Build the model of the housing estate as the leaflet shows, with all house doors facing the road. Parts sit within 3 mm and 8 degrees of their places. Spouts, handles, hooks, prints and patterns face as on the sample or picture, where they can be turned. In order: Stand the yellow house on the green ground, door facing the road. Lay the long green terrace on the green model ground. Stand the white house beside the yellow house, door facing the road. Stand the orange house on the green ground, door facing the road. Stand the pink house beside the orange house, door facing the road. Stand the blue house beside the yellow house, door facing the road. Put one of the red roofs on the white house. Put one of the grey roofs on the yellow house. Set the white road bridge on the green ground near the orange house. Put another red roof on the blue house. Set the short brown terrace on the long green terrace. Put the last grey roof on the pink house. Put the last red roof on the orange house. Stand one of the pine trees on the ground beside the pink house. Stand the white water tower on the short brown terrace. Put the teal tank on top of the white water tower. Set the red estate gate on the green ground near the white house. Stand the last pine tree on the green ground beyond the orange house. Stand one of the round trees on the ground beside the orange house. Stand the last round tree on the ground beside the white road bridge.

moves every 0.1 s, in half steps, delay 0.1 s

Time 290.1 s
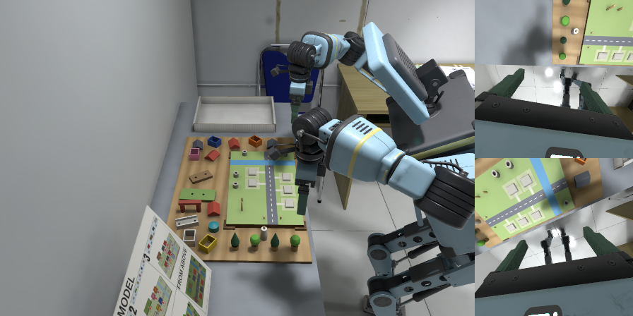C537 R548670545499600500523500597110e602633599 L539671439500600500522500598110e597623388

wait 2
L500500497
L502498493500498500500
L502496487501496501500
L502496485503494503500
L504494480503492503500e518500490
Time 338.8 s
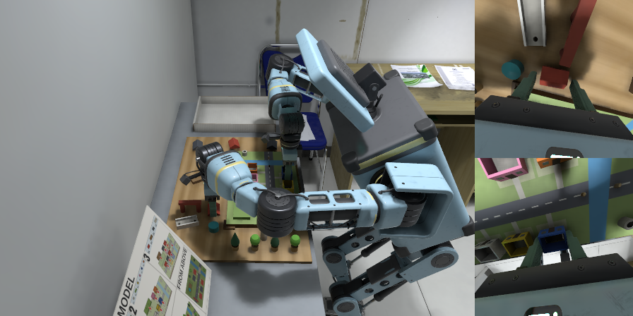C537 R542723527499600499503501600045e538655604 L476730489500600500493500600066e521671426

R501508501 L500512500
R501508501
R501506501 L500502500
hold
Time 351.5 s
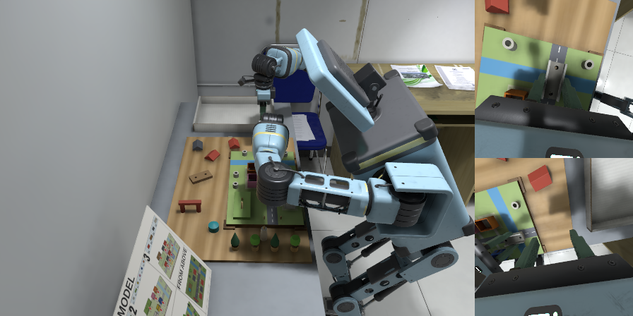C537 R522697586499600500503500600061e577660639 L527722551502592538600499498033e522671454

L500510500
L500510500
L500510500
L501510499
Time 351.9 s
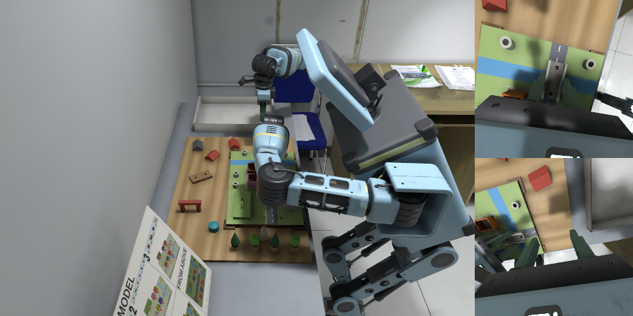C537 R522697586499600500503500600061e577660639 L527724552501593538600499498033e522672454

L500510500
L500508500
hold
hold
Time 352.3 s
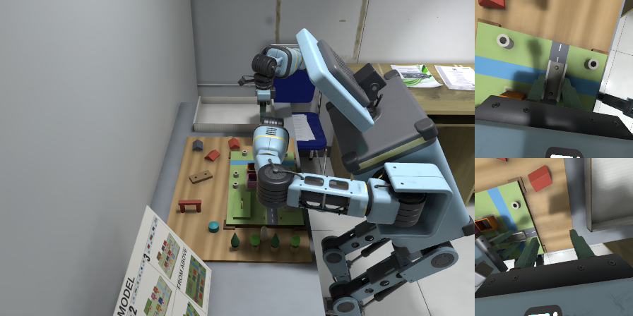C537 R522697586499600500503500600061e576660639 L527726552501593538600499498033e522673454

R486512499500498500505 L500502500499500501510
R466526498500494500500
R437548495500490500500 L500502500
R414566494500484500500e446508473 L500498500
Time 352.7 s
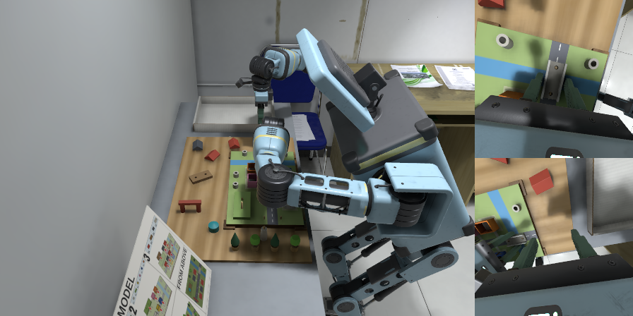C537 R518700586499600500501500600066e574660638 L528726552501593538600500498043e522673454

R403576494500482500500e437514466 L500480500
R405574494499484501500e437520463 L500458500
R430556494499488501500e453514469 L497434497
R455536498500492503500 L492420494
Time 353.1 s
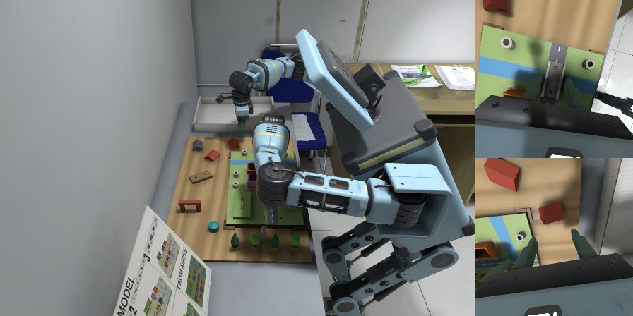C537 R498715585500600499489501599066e561664631 L527722551501593537600500498043e522670454

R480516499 L478434482494500500500
R494504500501498501500 L462462464489500499500
L440482446486500499500e497478476
L424496434482500501500
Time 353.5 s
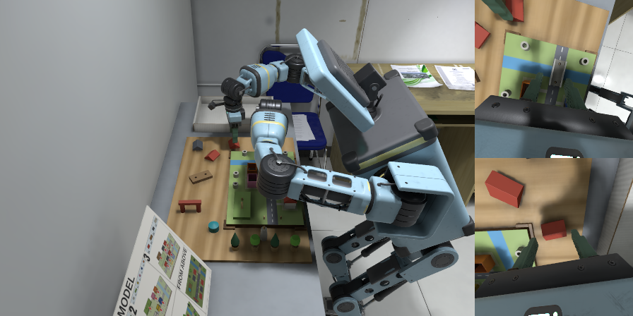C537 R493720584499600499485500599066e557665628 L523708547501594534600500498043e523663452

L419500428479498500500
L417500427479500500500
L415502424479500500500
L416502425477500502500e502488490
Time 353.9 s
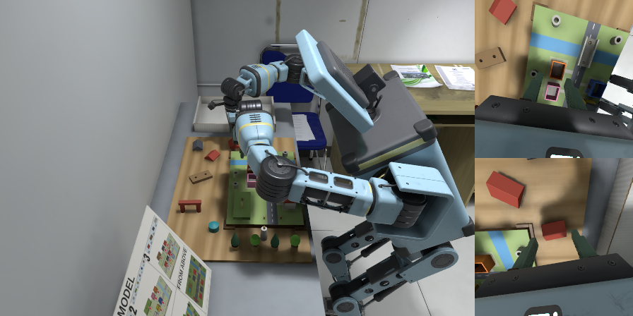C537 R492719584499600500485500599066e557665628 L505708532501598519600500498043e522661446

L424500431480500502500e502486496
L436500442482500501500e503488503
L453502457487498501500e500498506
L471500477493500501500e501498504
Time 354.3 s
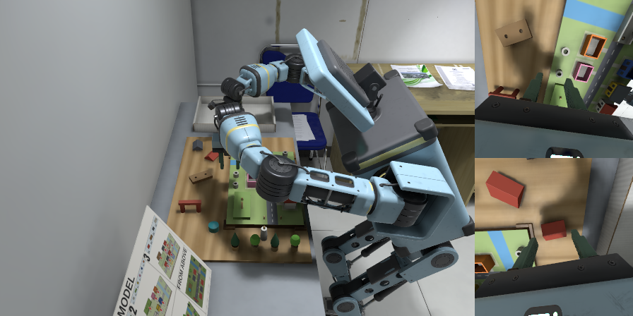C537 R492719584499600500485500599066e557665628 L488709516500600504600500498043e522659445

L486500488496500501500
hold
hold
hold
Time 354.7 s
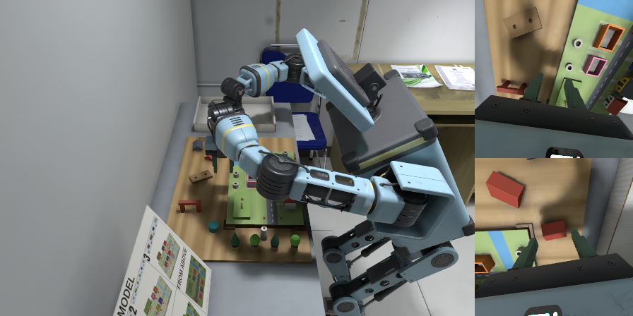C537 R492719584499600500485500599066e557665628 L485709513500600501600500498043e523658446

R500510500
R500520500
R501534501
R501544501
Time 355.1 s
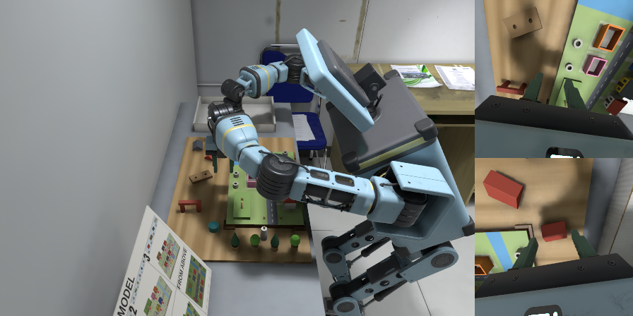C537 R492722584499600500485500599066e557666628 L485709513500600501600500498043e523658446

R500538500
R500526500
hold
R500502500
